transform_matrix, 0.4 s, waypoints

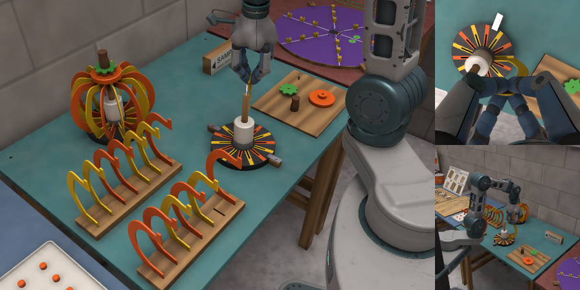R 425 -293 182, 0 0 -100, -65 -76 0, 4, tips 0 -10 157, 11 0 157, 0 12 157, -13 0 157. Base. Camera 249 542 748, 22 -70 -69, -95 -30 1
matrix: 0.764 -0.646 -0.001 0.425 -0.646 -0.764 -0.001 -0.293 0.000 0.002 -1.000 0.182; gripper: 0.004; thumb: 0.000 -0.010 0.157; index: 0.011 0.000 0.157; middle: 0.000 0.012 0.157; ring: -0.013 0.000 0.157
base: 0.000 0.000 0.000

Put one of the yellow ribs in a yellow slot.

matrix: 0.763 -0.646 -0.001 0.422 -0.646 -0.763 -0.001 -0.290 0.000 0.002 -1.000 0.179; gripper: 0.000; thumb: 0.000 0.002 0.151; index: -0.005 0.000 0.146; middle: -0.002 -0.005 0.147; ring: 0.006 -0.001 0.146
base: 0.000 0.000 -0.001
